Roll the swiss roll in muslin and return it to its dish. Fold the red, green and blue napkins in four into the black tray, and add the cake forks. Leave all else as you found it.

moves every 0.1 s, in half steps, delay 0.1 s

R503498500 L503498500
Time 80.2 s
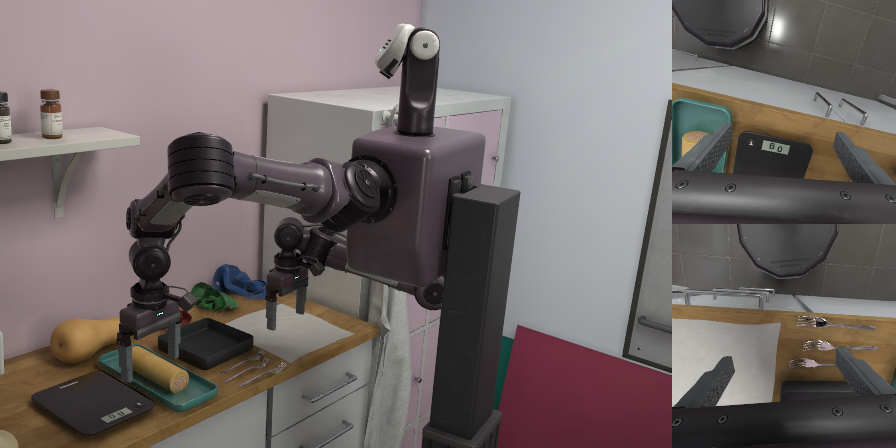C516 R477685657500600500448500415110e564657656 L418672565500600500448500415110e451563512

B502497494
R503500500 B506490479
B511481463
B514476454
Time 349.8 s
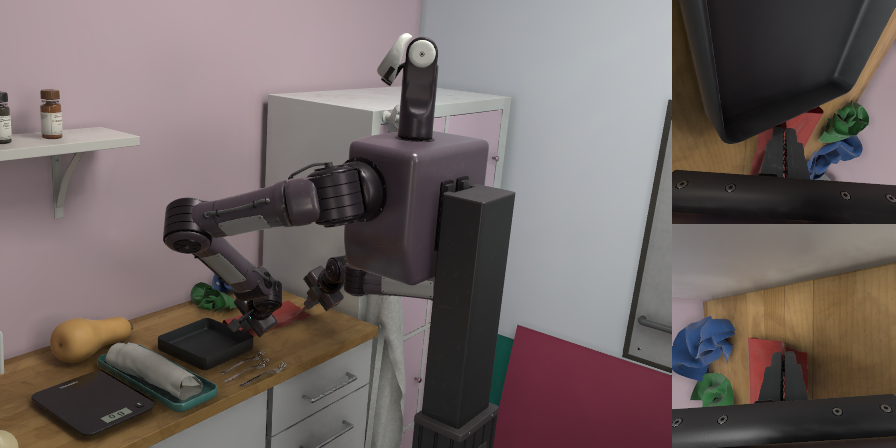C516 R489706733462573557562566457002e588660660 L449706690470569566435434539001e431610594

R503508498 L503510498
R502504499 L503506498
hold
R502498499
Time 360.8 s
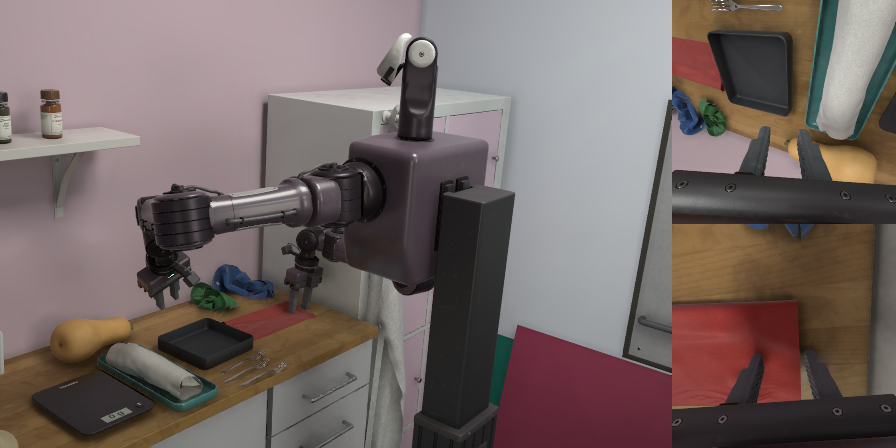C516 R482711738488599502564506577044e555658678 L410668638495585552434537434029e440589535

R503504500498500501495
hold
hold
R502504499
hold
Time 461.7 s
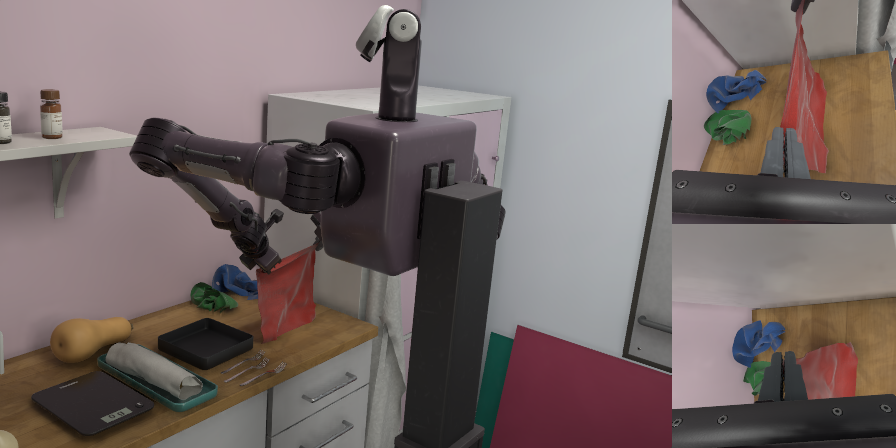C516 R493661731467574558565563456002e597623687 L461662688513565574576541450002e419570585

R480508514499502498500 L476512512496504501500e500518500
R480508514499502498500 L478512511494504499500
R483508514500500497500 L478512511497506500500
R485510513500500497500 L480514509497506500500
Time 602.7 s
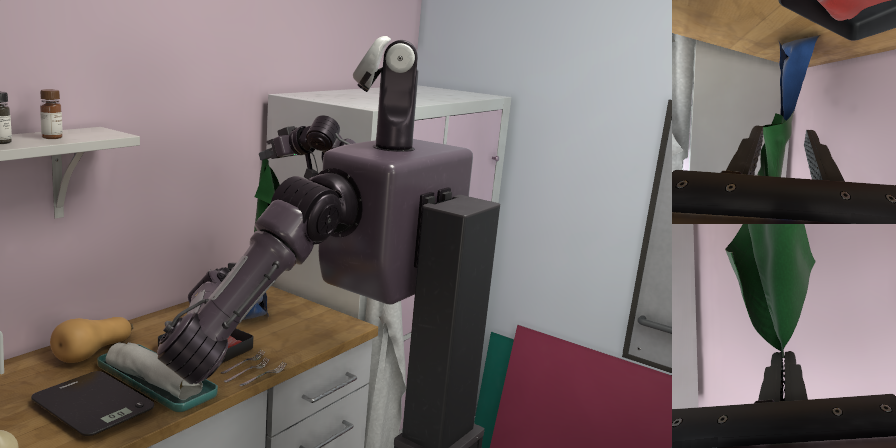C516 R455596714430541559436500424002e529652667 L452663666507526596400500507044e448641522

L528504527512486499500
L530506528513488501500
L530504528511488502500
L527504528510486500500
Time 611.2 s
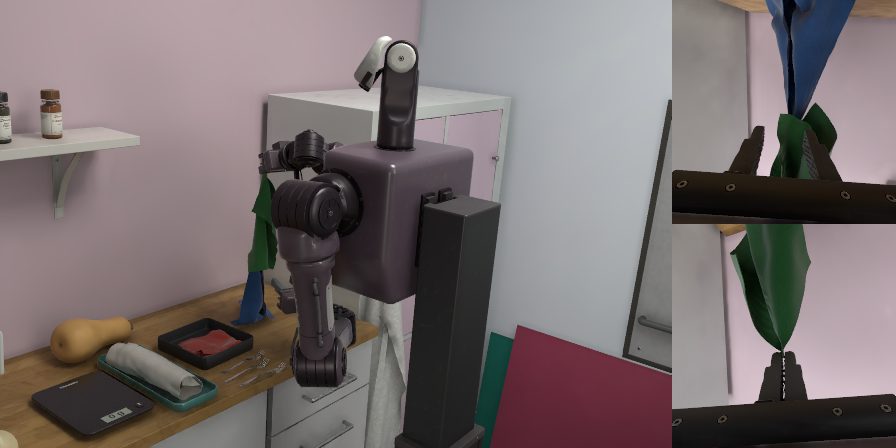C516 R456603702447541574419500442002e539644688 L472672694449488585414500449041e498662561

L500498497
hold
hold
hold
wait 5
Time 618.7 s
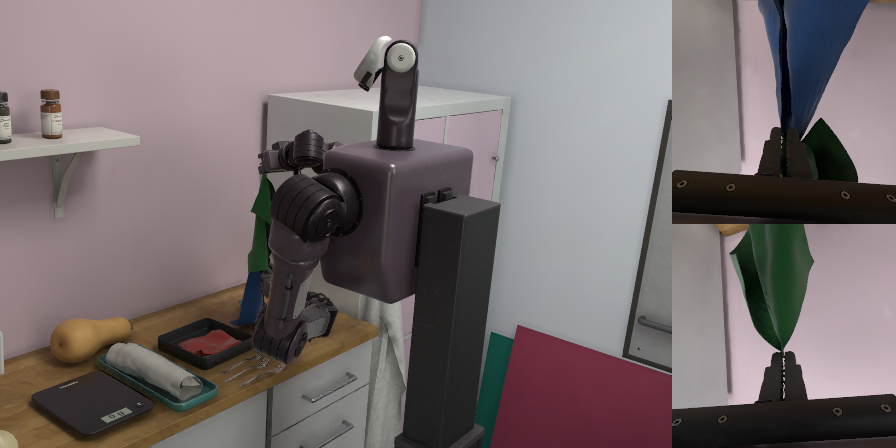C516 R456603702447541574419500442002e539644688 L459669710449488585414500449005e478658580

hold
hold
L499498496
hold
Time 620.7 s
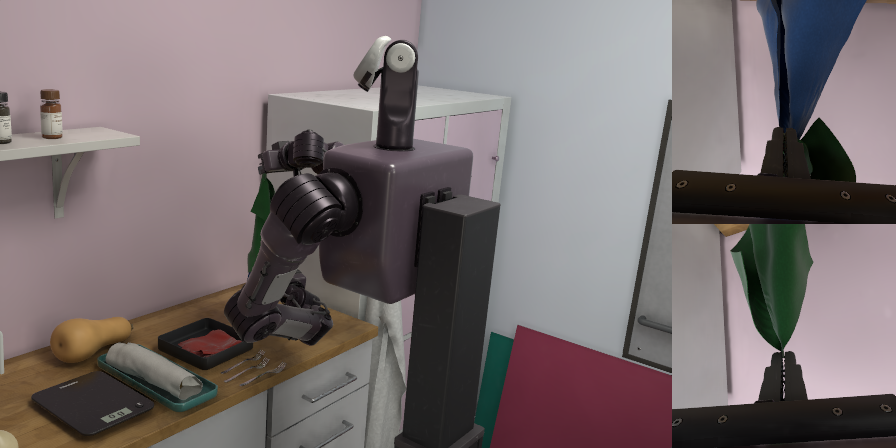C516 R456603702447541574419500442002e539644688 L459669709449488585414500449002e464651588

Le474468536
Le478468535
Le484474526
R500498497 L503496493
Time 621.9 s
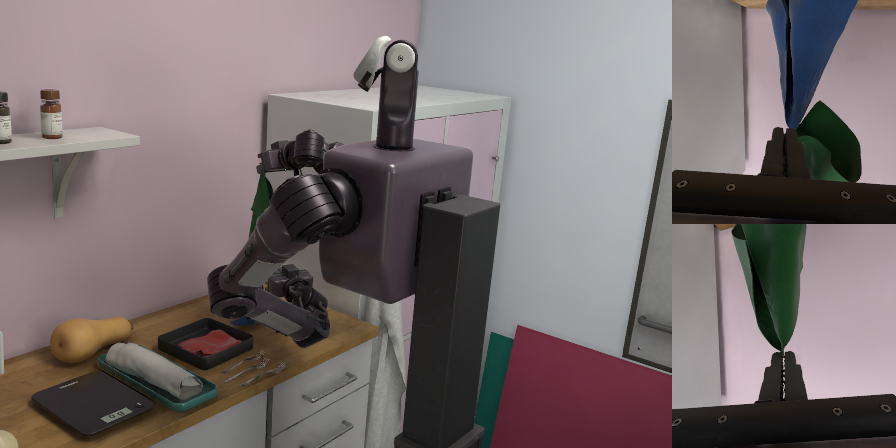C516 R454603707443541571422500437002e541645688 L464667703452493587413500451002e453642593

R495500513500494500500 L519490472496504498500
R496500515500494500500 L516488474495504496500
R496500515500494500500 L516486477493504497500
R496500515501494502500 L511486478493504497500e477488492
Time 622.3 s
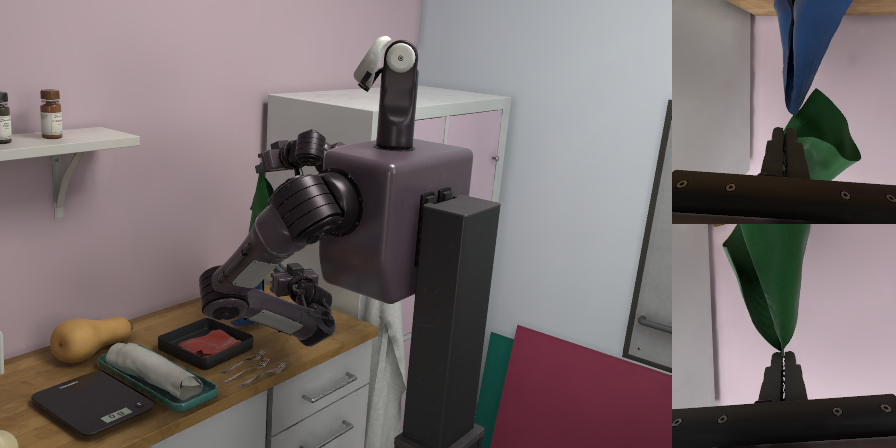C516 R453604711440541569425500434002e543646686 L468665697454497589411500454002e449642590

R496500515501496502500 L509488481495506496500e475486493
R499502516500496500500 L504488485495506496500
R499500513500496500500 L501486487493506497500
R502500510500496500500 L498482490493506497500
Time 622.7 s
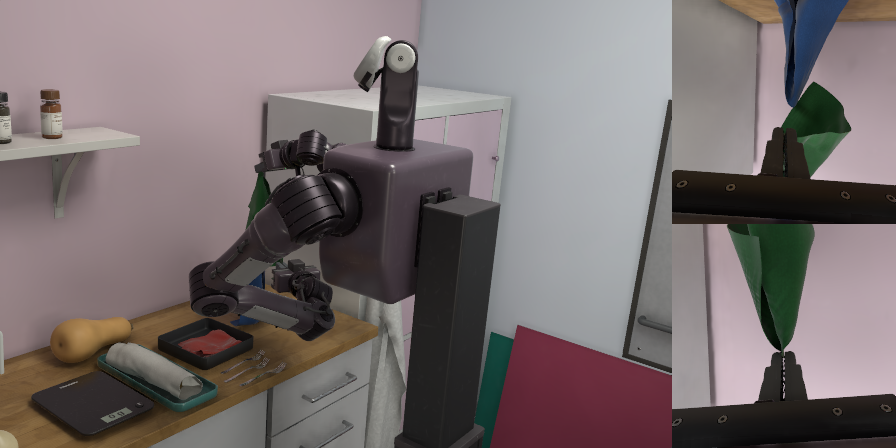C516 R452605715437541566428500431002e544648685 L470662694458503591409500458002e444640588

R504500512500496500500 L496478488492506496500
R504502512500496500500 L494474487490506497500
R503500515502496499500 L492470489490508497500
R504500517500496500500 L492468489489508495500e458462478
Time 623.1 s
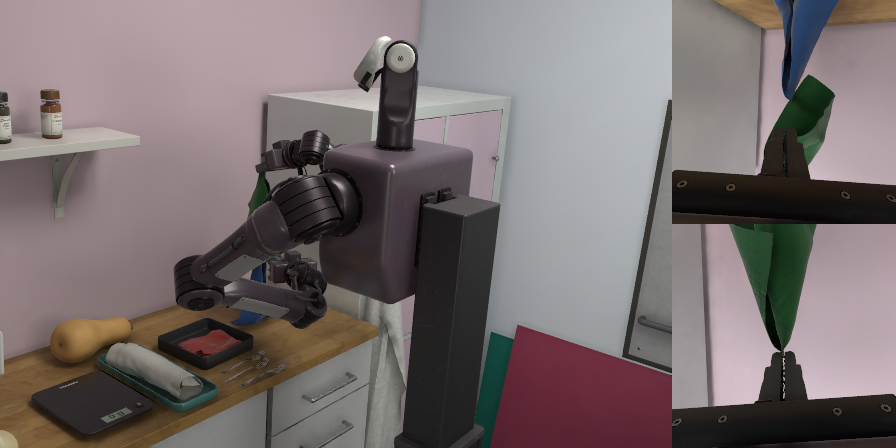C516 R453605718435541564430500429002e544650682 L469657692462510592407499462002e437635585

R506502515499496498500 L492464486487510495500e456456475
R508502514499496498500 L492462486488510496500
R506500515 L492460486488510496500
R507500517500498500500 L492458486485510496500
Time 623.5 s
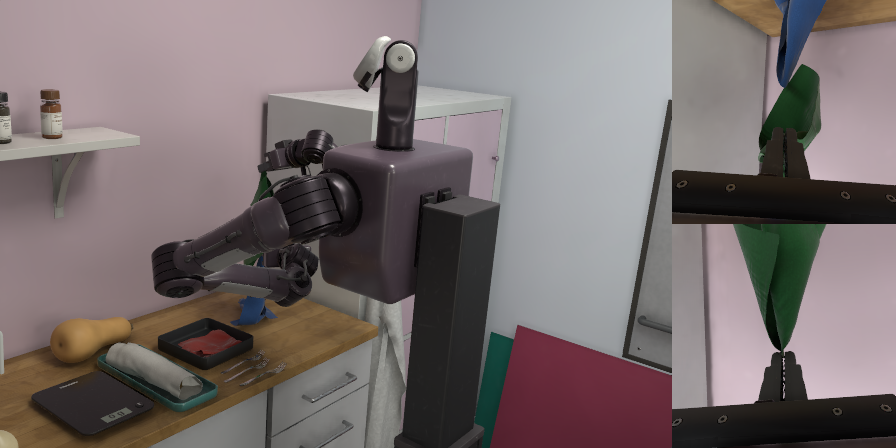C516 R454606723433542562432500427002e541652676 L467650690469520593405499469002e428627579

R510502518500496500500 L492456486485512496500
R509502516499496498500 L494456487485512496500
R508502514 L495458486485510496500
R508502514500498500500 L496458488485510496500e499508464
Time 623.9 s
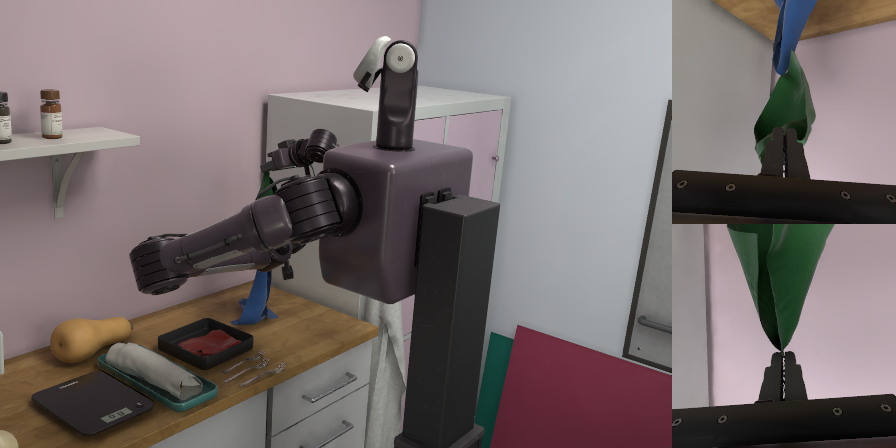C516 R455607727432543560434500425002e537653671 L464640687477532592403499476002e422621567

R510502515500498500500 L496460491486510498500
R510502515499498498500 L496464491486510498500
R508502514 L497466492486510498500
R505502511 L497466495486508498500
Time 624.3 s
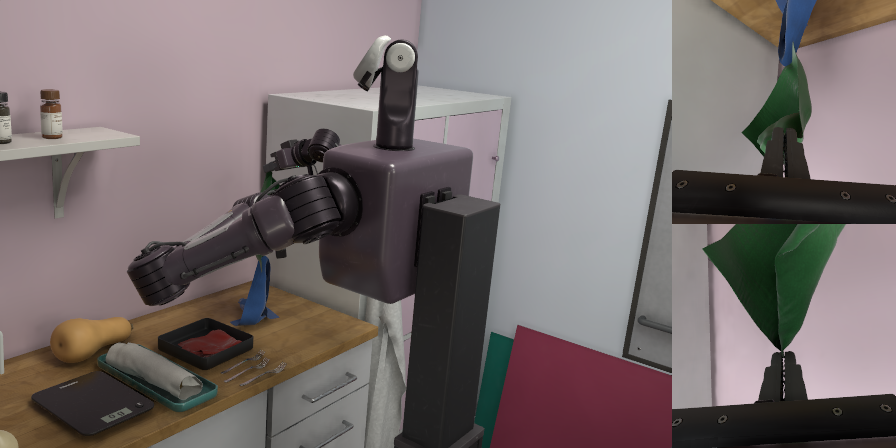C516 R456608730431543559435500424002e534653668 L463631685485541590401500483002e423624563

R507502510500500500500 L497466500487508499500
R509504509 L498466501487508499500
R507504507499498498500 L495468503487506499500
R506502508 L490466507488506501500
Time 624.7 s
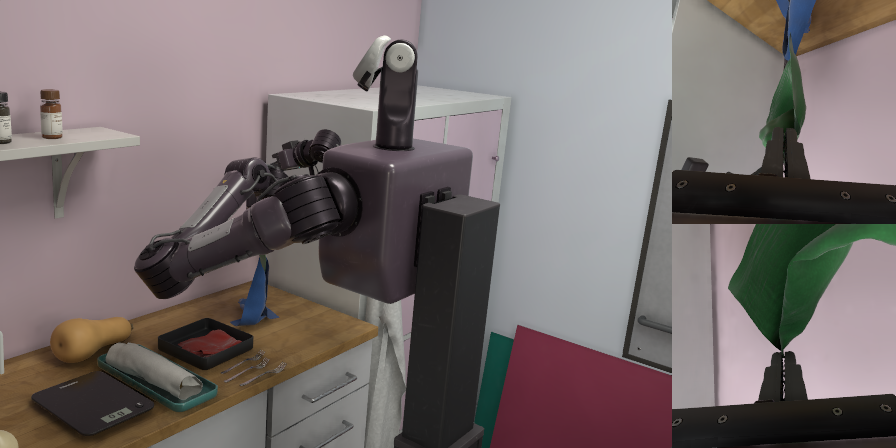C516 R457609733432544558435500424002e533653667 L462624686491549586401500489002e425624572

R505502507 L485464510488506501500e488450538
R506504508 L483462514487508499500e483434531
R507504507499500498500 L481462515487508499500e482428523
R507504507 L480462517488506501500e483430517
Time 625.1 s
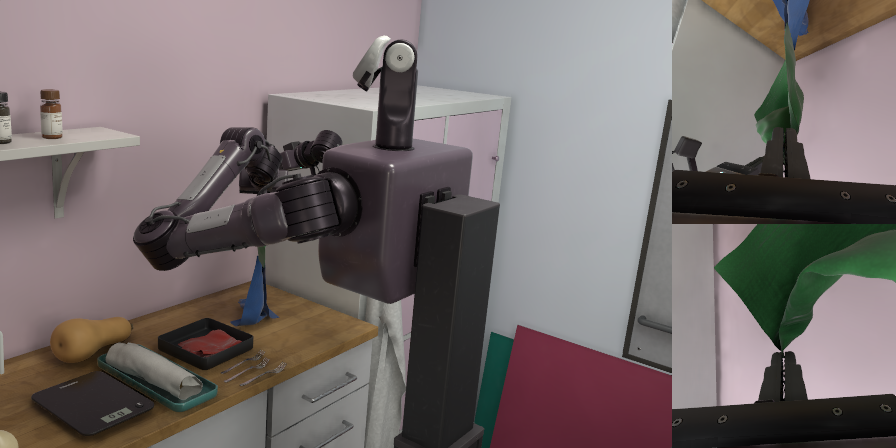C516 R458610735432545558436500423002e531653666 L458616689495557582400500494002e422613580

R506504505 L478462518490506500500e488430514
R506504505 L478464518490506500500e495434513
R506504505499500498500 L478466518490506500500e494440509
R506504505 L478468518491506501500e496442508
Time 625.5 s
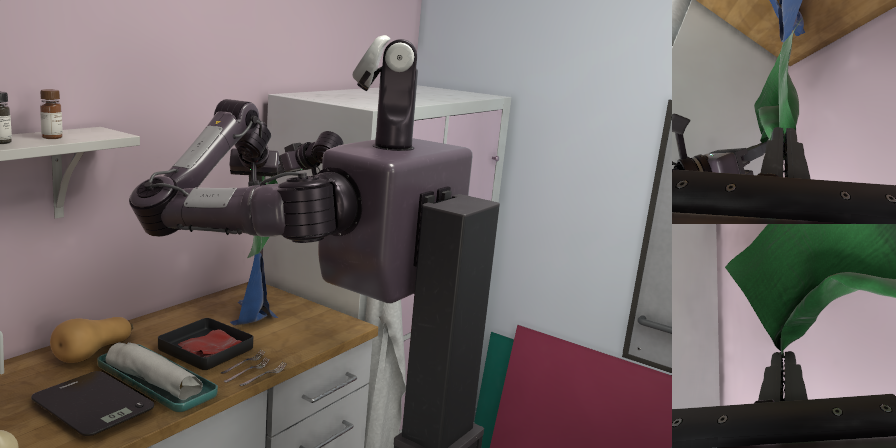C516 R459612737432545557436500424002e531653665 L453608693499564577400500499002e419597584

R503502505 L477470516493506500500e500446507
R502502503 L479472515493504500500e504446509
R504502502 L482476513494504499500e505456507
R506500501 L487480509496504501500e506468508
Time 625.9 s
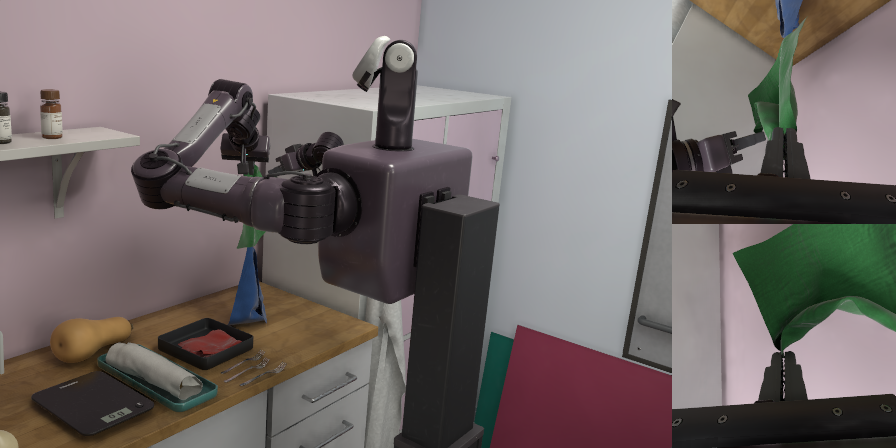C516 R459613739432546557436500424002e530653665 L448602698501569573400500502002e419584585

R506500501499500498500 L490486507e505472504
L493488505498500501500e504480502
L496492501e503488505
Le501496502
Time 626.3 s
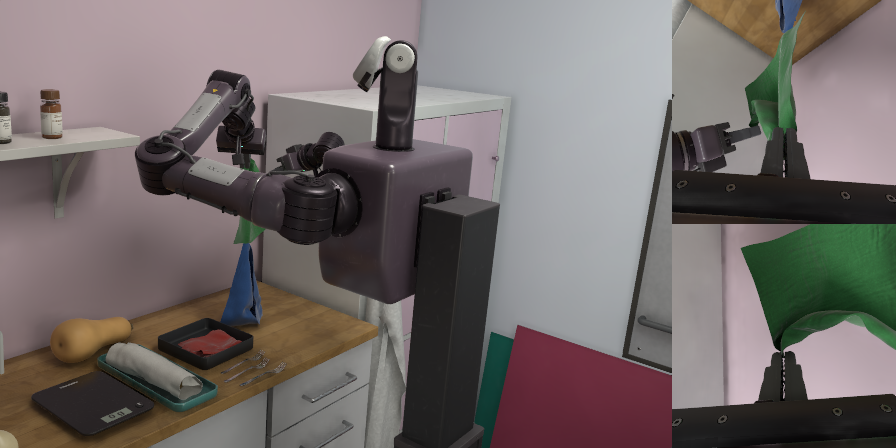C516 R460613739433547557435500424002e529652664 L445599700502570571400499504002e420578586

hold
hold
hold
hold
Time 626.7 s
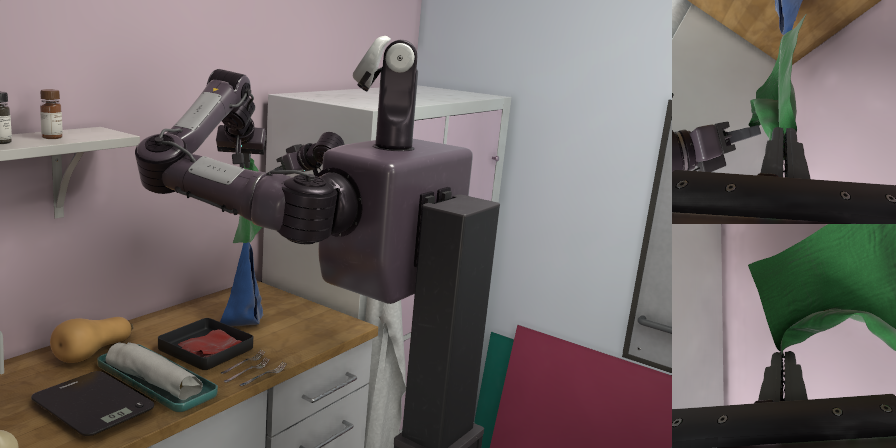C516 R460613739433547557435500424002e529652664 L445599700502570571400499504002e421577586

hold
hold
hold
L500498497499502498500
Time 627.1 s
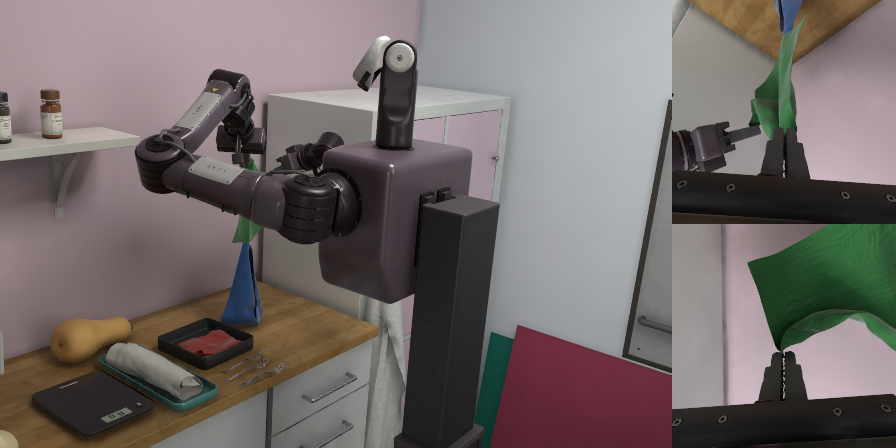C516 R460613739433547557435500424002e529652664 L445599700502570571400499504002e421577586

hold
L502498496500500500500
hold
hold
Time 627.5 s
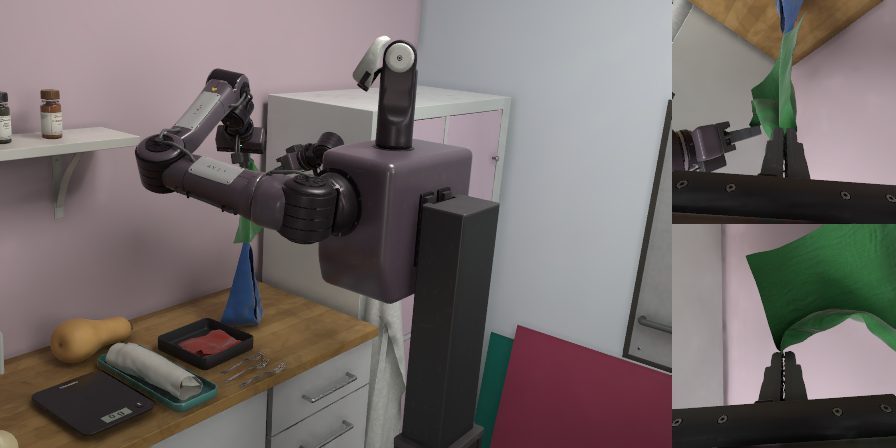C516 R460613739433547557435500424002e529652664 L445599700503571571400500504002e421577586

hold
hold
L500500497
hold
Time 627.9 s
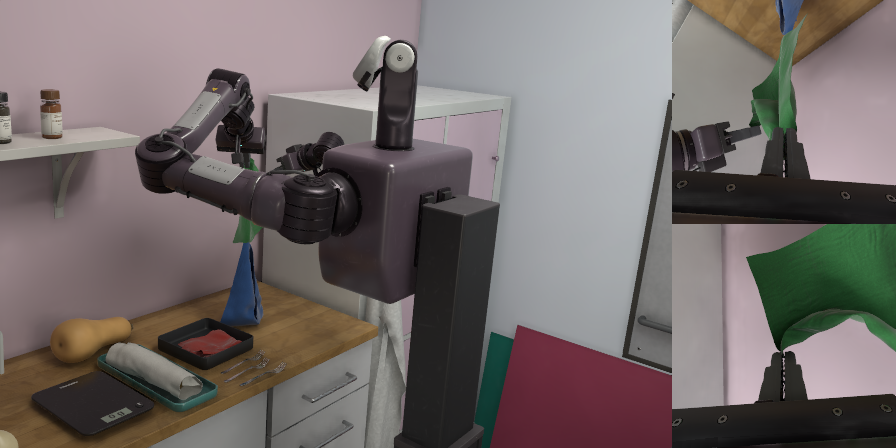C516 R460613739433547557435500424002e529652664 L445599700503571571400500504002e421577586

hold
hold
hold
hold
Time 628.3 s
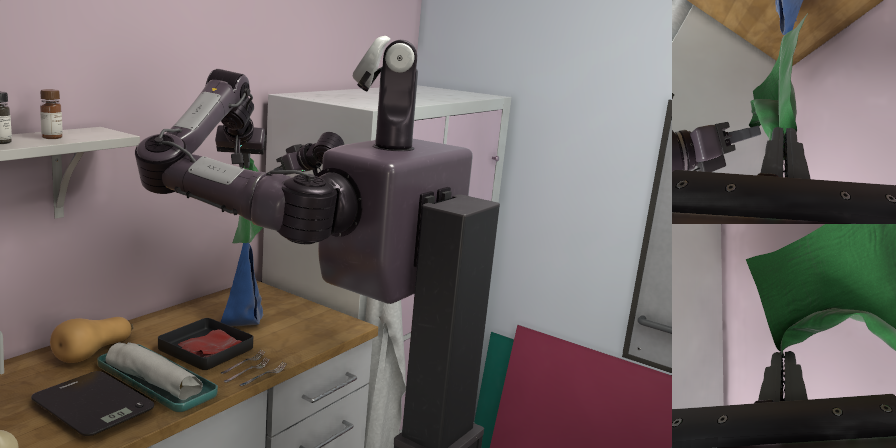C516 R460613739433547557435500424002e529652664 L445599700503571571400500504002e421577586

hold
R499500496 L503498500
R497502492 L502498503
R496504491 L503498508
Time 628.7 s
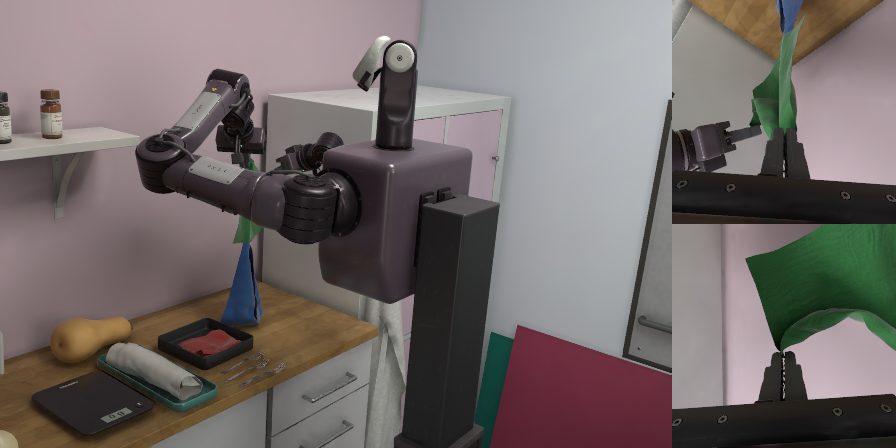C516 R459614739433547557436500424002e530653665 L445599700503571571400500504002e421577586

R494502487 L504498512
R492504486 L504498517
R492506486 L504498519
R494504487 L503498518
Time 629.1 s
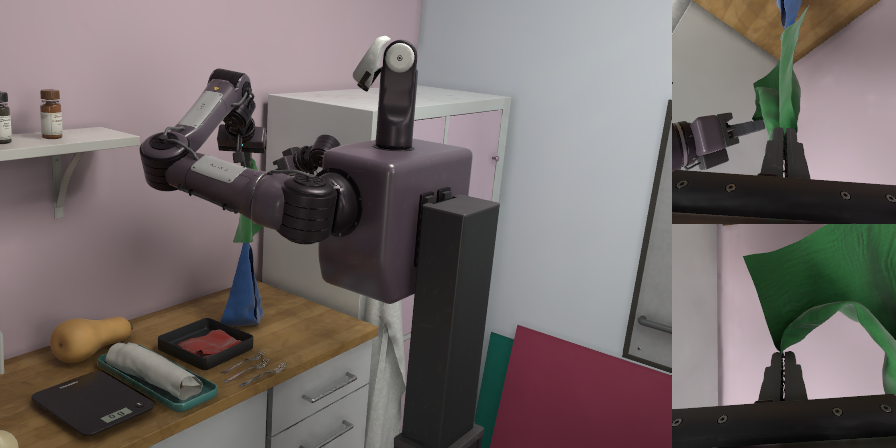C516 R458615737433547557435500424002e534654666 L446599704503571571400500504002e422577589

R496502491500500500510 L504498517
R500500493500500500508 L505498514
R502498496500500500516 L504498512
L504498509
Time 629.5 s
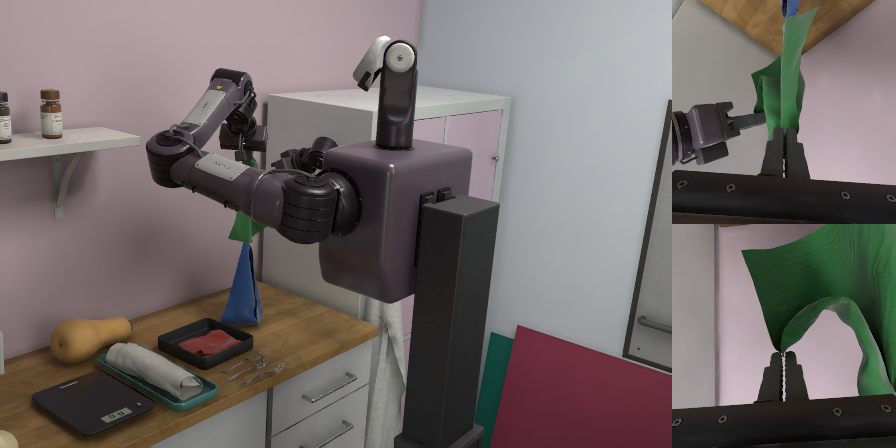C516 R457616736433547557435500424012e537654668 L446599708503571571400500504002e424576593

R500498497501500502515 L502500506
L503500505
R502498496500500500508 L505500507
L505498507
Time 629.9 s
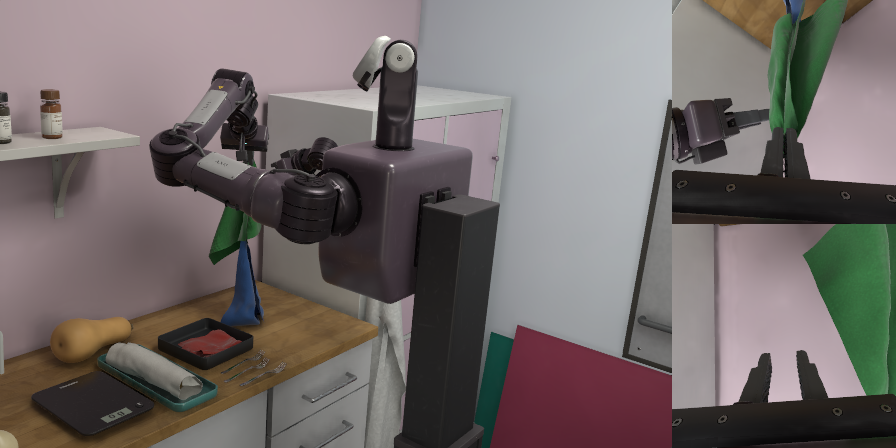C516 R457616736433547557435500424035e538655668 L447600711503571571400500504002e425575595

L502498506
R505498497 L502500503
R507500495 L503502505
R510504490 L505502504
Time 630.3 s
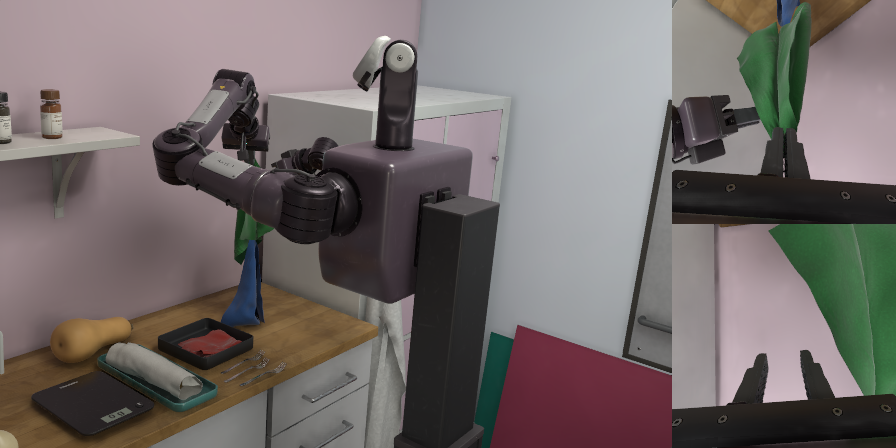C516 R457616736433547557435500424035e538655668 L447600712503571571400500504002e426575596

R514508488500500500503 L504500502
R518510487 L503500500
R521512485500500500504 L502500499
R520514483 L502500499
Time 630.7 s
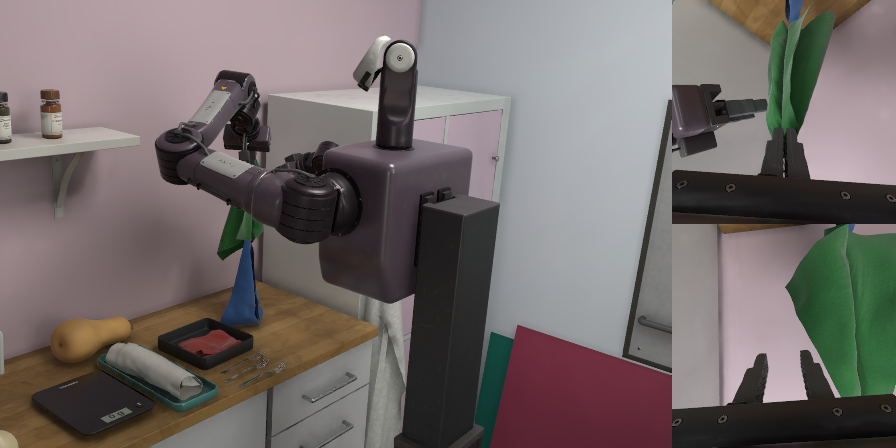C516 R460619734433547557435500424035e540656665 L448601714503571571400500504002e427575597

R520516483500500500504
R520516483 L500498497
R519516485
R517518486
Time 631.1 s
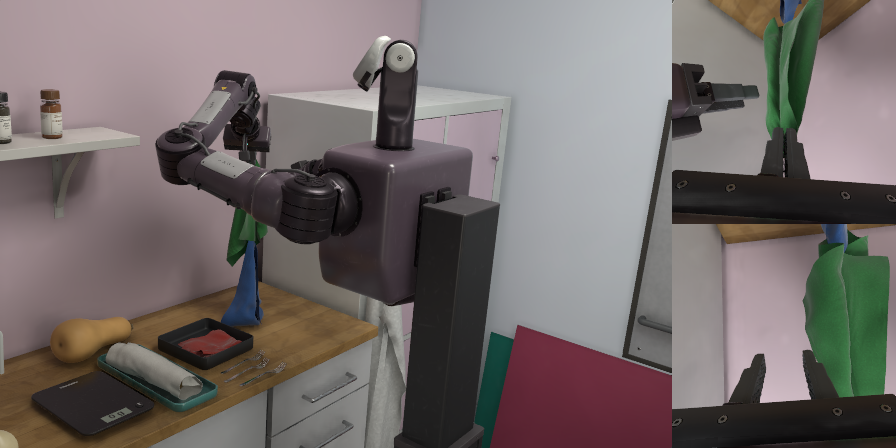C516 R464623731433547557435500424040e544659660 L448601714503571571400500504002e427575598

R514522485501498502500
R513524484e572504516
R516528484502498503500e584500519
R516532484504496502500
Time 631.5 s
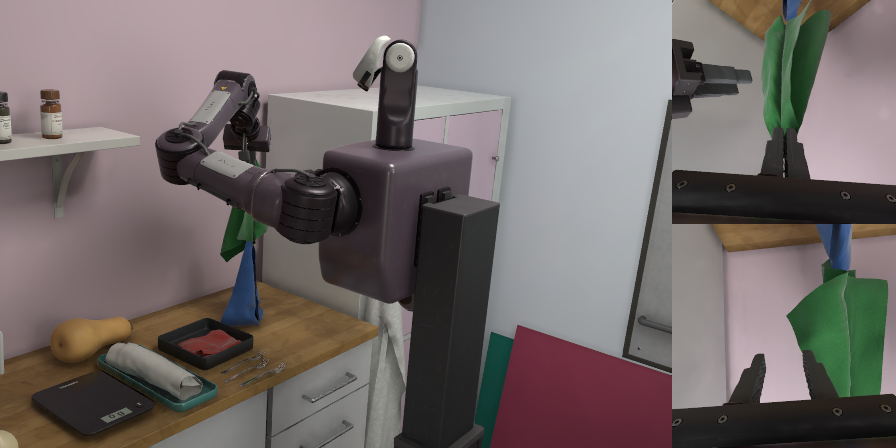C516 R467628728432546557436500423040e556661660 L448601714503571571400500504002e427575598

R513534484505496504500
R512534482503496505500
R513534484503496505500
R511534485503496505500
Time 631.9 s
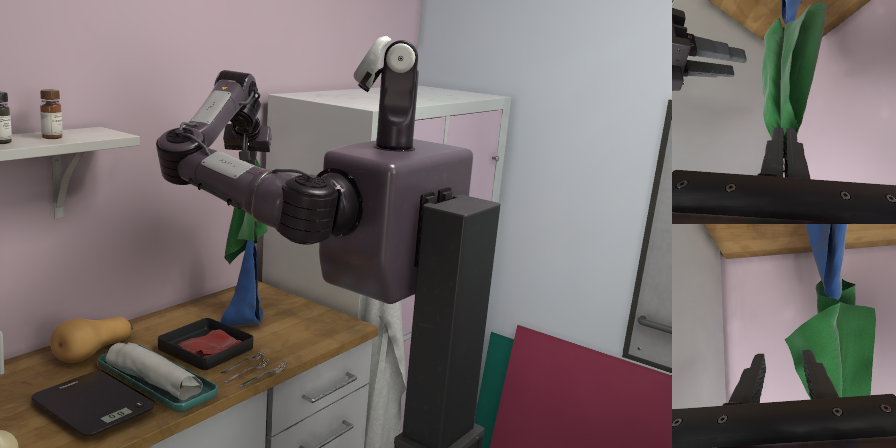C516 R471637725428542556438500421040e580658660 L448601714503571571400500504002e427575598

R510534483503496505500
R510530483503498505500
R512528482505498504500
R512526482505496504500
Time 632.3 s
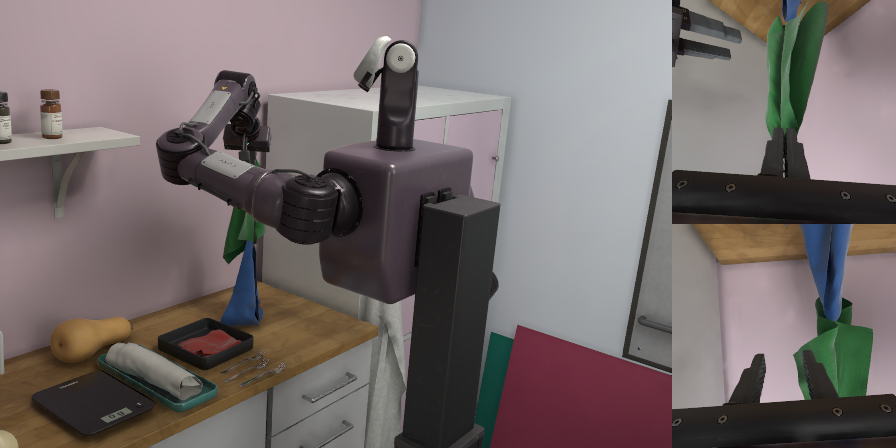C516 R473644721426538555440500420040e591656655 L448601714503571571400500504002e427575598

R511526480503496505500
R511526480503496505500
R509526479503496505500
R509526479503496505500
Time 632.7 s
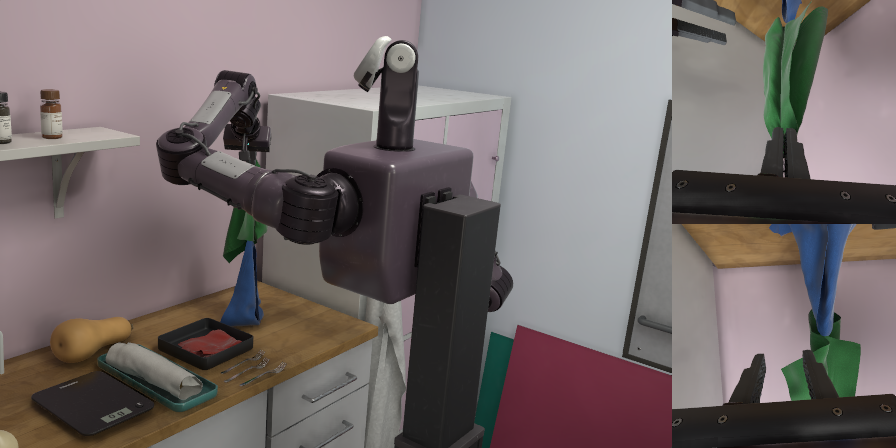C516 R475650718423534554443500418040e596654651 L448601714503571571400500504002e427575598

R509526479503496505500
R508524480503496505500
R508522480
R506520481502498503500
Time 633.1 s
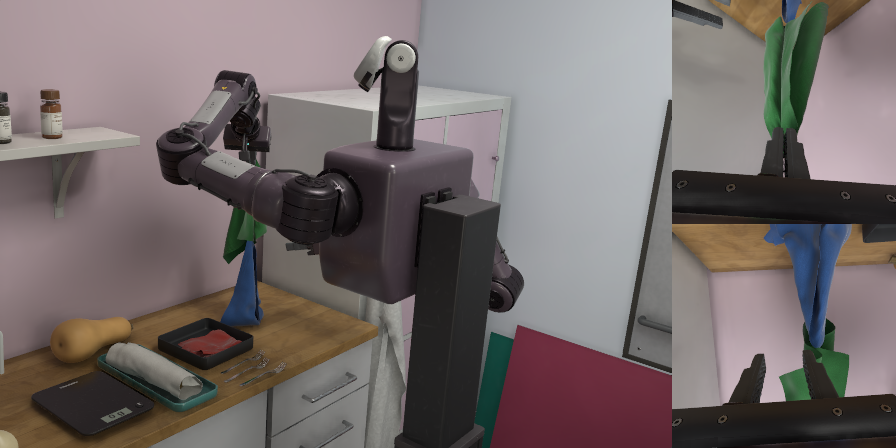C516 R477656714420530552445500416040e601652645 L448601714503571571400500504002e427575598

R506516484502498503500
R504510488502498503500
R501504492
hold
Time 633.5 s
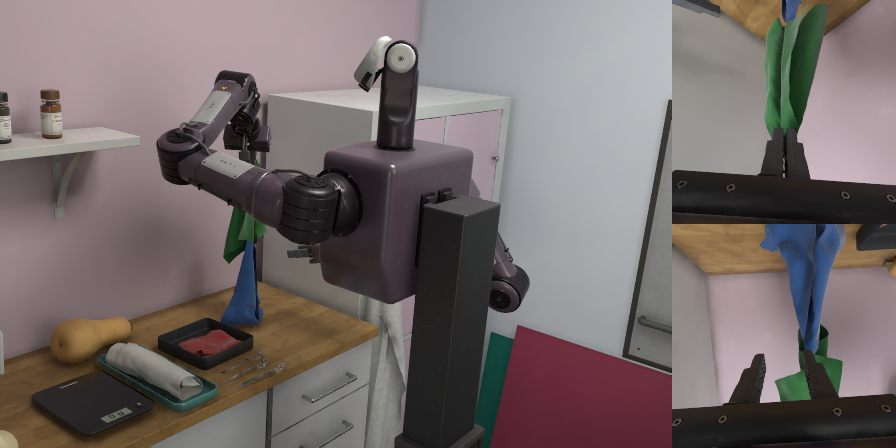C516 R478659712419527552446500416040e603650642 L448601714503571571400500504002e427575598

hold
hold
hold
hold
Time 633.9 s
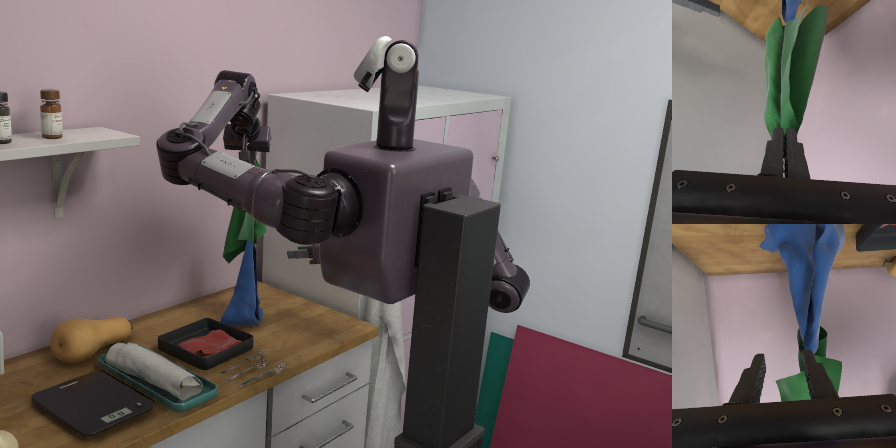C516 R478659712419527552446500416040e603650641 L448601714503571571400500504002e427575598

hold
hold
hold
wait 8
L500498497501502502500
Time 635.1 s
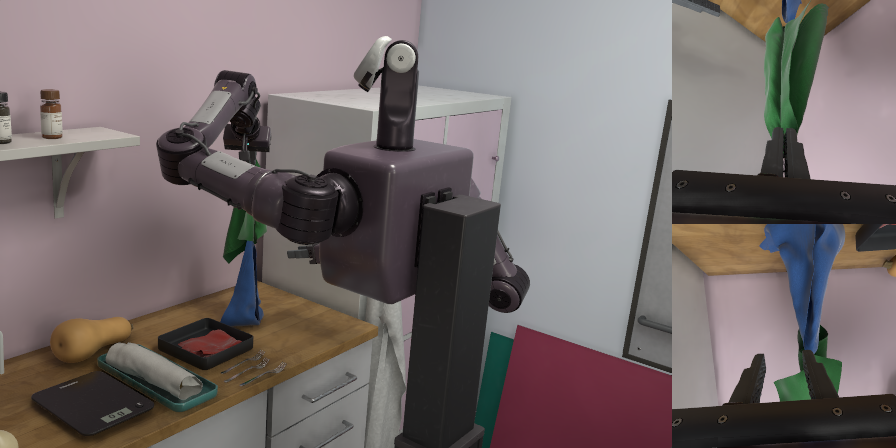C516 R478659712419527551446500416040e603650641 L448601714503571571400500504002e427575598

L500500497501506502500
L499500496501508502500
L498500497502510503500
L498500497501512504500
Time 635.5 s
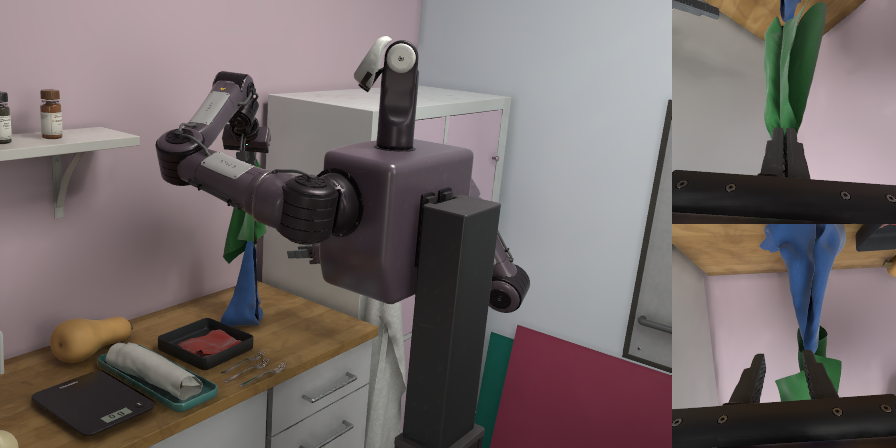C516 R478659712419527551446500416040e603650641 L448601714505570571400498509002e427576597

L498500497501514504500
L498500497501514504500
L496502498501516504500
L496502498502518506500
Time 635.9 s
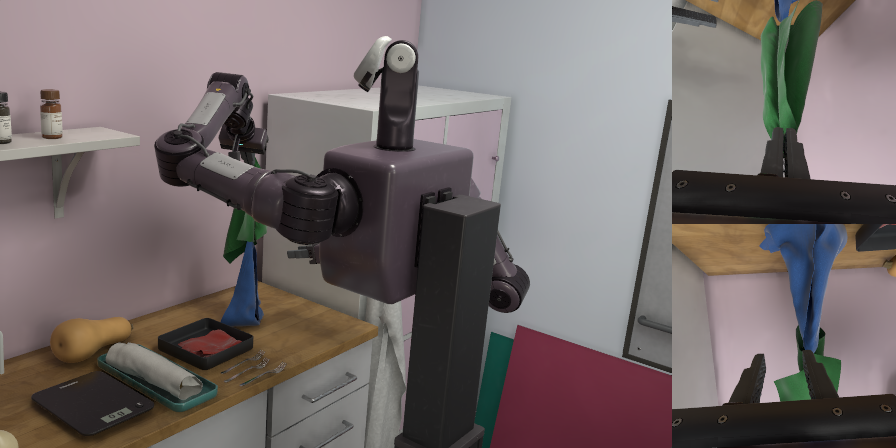C516 R478659712419527551446500416040e603650641 L447601715510570570402495519002e427576597

L496502498502518506500
L498500497502520506500
L498500497502522506500
L496502498502522506500
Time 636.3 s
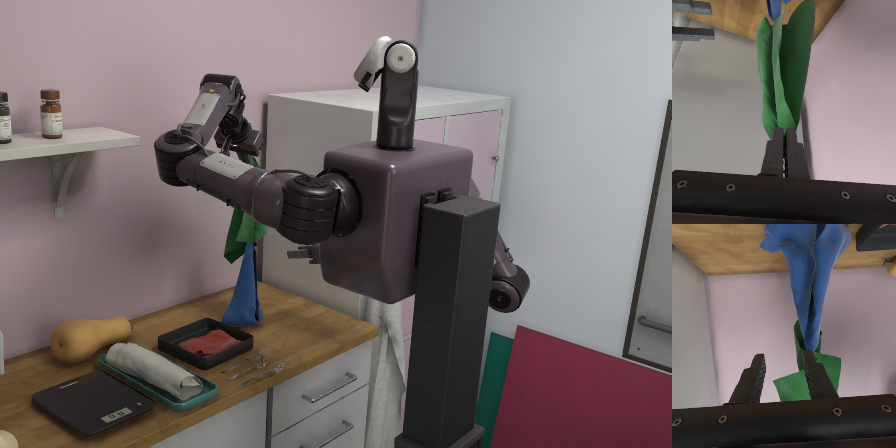C516 R478659712419527551446500416040e603650641 L446602715518570569407489536002e426576597

L498502497502522506500
L498502497501522509500
L496502498501522509500e509486509
L496502498502522506500
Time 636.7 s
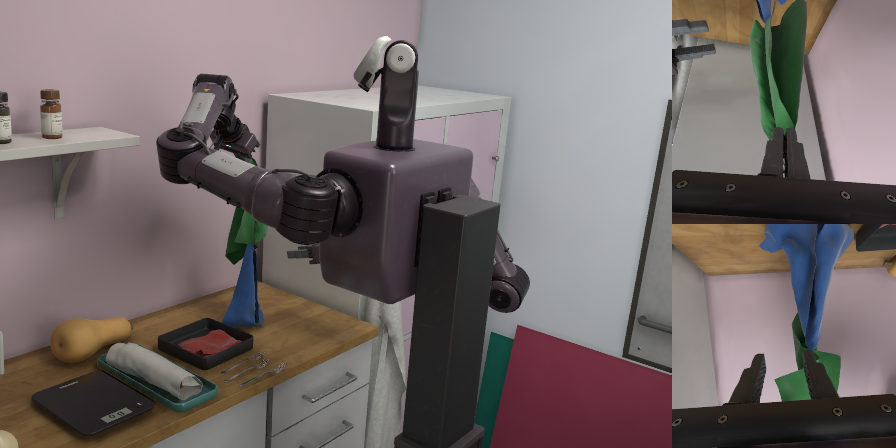C516 R478659712419527552446500416040e603650641 L445603715525571566414484549002e427575598

L497504495502522506500
L497504495502522506500
L495502496500520507500
L496500498501520509500
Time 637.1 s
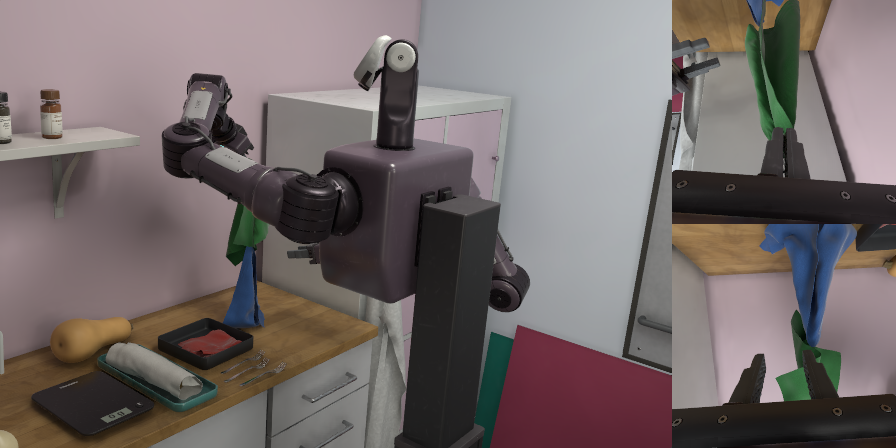C516 R478659712419527552446500416040e603650641 L444604715532572562424480562002e429573599

L498502497502520506500
L498502497502518506500
L497502495502516506500
L498502494501514504500
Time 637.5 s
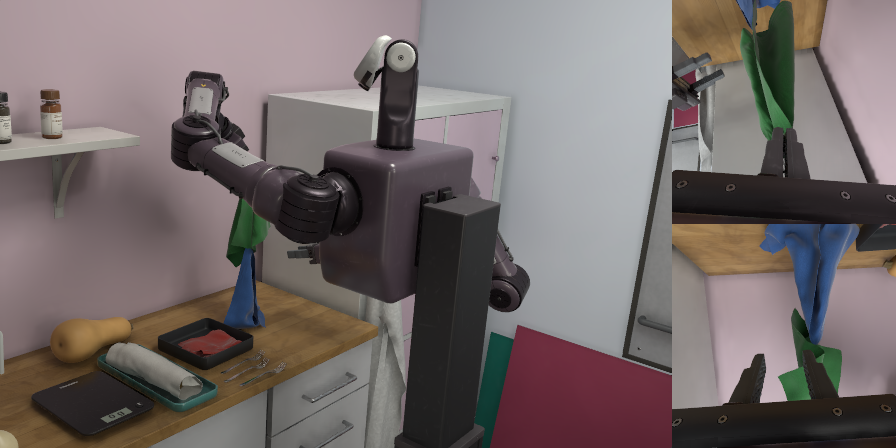C516 R478659712419527552446500416040e603650641 L443605716538573557437475573002e433569603

L499502496501514504500
L498500497501512504500
L499500496501510504500
L498500494502508503500
